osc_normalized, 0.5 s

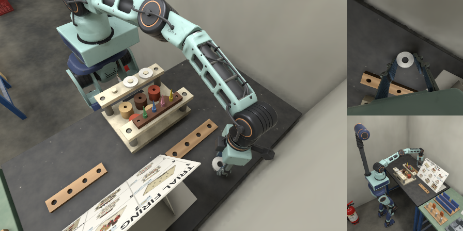R 731 16 24, 0 0 -100, 64 -77 0, 54. Base. Camera 751 -252 628, -38 39 -84, 69 73 3

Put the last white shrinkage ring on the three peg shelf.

[0.002, 0.001, 0.131, 0.000, 0.000, 0.000, 0.36, 0.000, 0.000, 0.000]
